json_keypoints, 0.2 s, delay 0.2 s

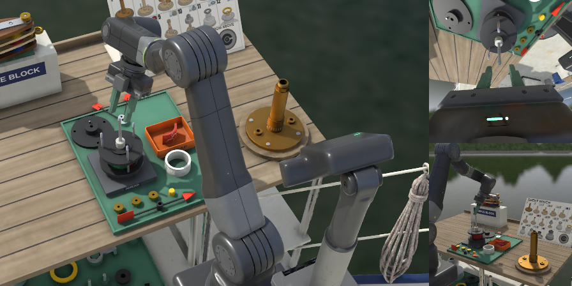R 574 85 238, -18 37 -91, -89 -45 -1, 38. Base. Camera -602 515 1580, 56 -34 -76, -46 -89 6
{"arm": {"points": [596.1, 40.7, 348.0, 600.2, 97.7, 238.6, 548.7, 71.4, 238.2]}, "base": [0.0, 0.0, 0.000]}

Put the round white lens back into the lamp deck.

{"arm": {"points": [567.5, -22.2, 320.6, 586.3, 43.6, 209.2, 500.6, -15.0, 208.5]}, "base": [0.1, 0.1, 0.001]}
